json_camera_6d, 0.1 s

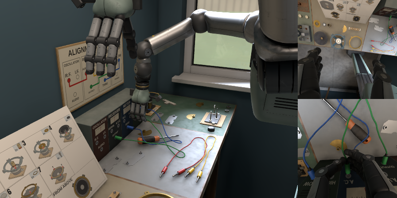R -37 85 1223, -5 92 39, -41 34 -85, 0, tips 0 -12 144, 23 1 145, 0 7 147, -23 11 146. L -64 -85 564, 0 93 37, 36 -34 87, 126, tips 0 76 145, 23 -74 147, 0 -74 147, -23 -74 147. Base. Camera 622, 0 -93 -37
{"right": {"position": [-0.037, 0.085, 1.223], "rotation": [0.909, 0.207, -0.362, -0.413, 0.338, -0.846], "gripper": 0.000, "thumb": [0.000, -0.012, 0.144], "index": [0.023, 0.001, 0.145], "middle": [0.000, 0.007, 0.147], "ring": [-0.023, 0.011, 0.146]}, "left": {"position": [-0.064, -0.085, 0.564], "rotation": [-0.931, -0.133, 0.339, 0.364, -0.342, 0.867], "gripper": 0.126, "thumb": [0.000, 0.076, 0.145], "index": [0.023, -0.074, 0.147], "middle": [0.000, -0.074, 0.147], "ring": [-0.023, -0.074, 0.147]}, "base": [0.000, 0.000, 0.000]}

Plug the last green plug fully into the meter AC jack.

{"right": {"position": [-0.040, 0.084, 1.225], "rotation": [0.909, 0.207, -0.362, -0.414, 0.338, -0.845], "gripper": 0.000, "thumb": [0.000, 0.004, 0.137], "index": [0.023, -0.003, 0.143], "middle": [0.000, -0.004, 0.142], "ring": [-0.023, 0.003, 0.144]}, "left": {"position": [-0.064, -0.085, 0.564], "rotation": [-0.931, -0.132, 0.339, 0.364, -0.341, 0.867], "gripper": 0.126, "thumb": [0.000, 0.076, 0.145], "index": [0.023, -0.074, 0.147], "middle": [0.000, -0.074, 0.147], "ring": [-0.023, -0.074, 0.147]}, "base": [0.000, 0.000, 0.000]}
